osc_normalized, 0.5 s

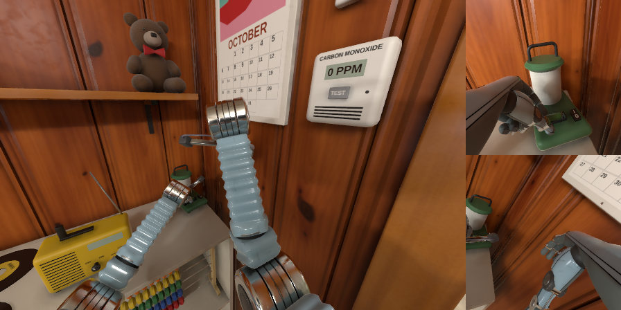R 572 84 278, 0 0 -100, 100 0 0, 108, tips 16 23 126, 25 155 127, 7 155 127, -11 156 122, -28 156 103. L 714 321 66, 41 -33 -85, -60 -80 2, 4, tips 17 -69 129, 16 -109 128, 6 -71 79, -9 -63 71, -21 -60 62. Camera 138 16 491, 93 15 -32, 16 -99 0

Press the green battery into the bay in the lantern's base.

[0.000, 0.000, 0.000, 0.000, 0.000, 0.000, -1.00, 0.000, 0.000, 0.000, 0.000, 0.000, 0.000, 0.000, 0.000, 0.000, 0.000, 0.000, 0.000, 0.000, 0.000, 0.000, 0.001, 0.009, -0.108, 0.000, 0.000, 0.000, 0.95, 0.000, 0.000, 0.000, 0.000, 0.000, 0.000, 0.000, 0.000, 0.000, 0.000, 0.000, 0.000, 0.000, 0.000, 0.000]
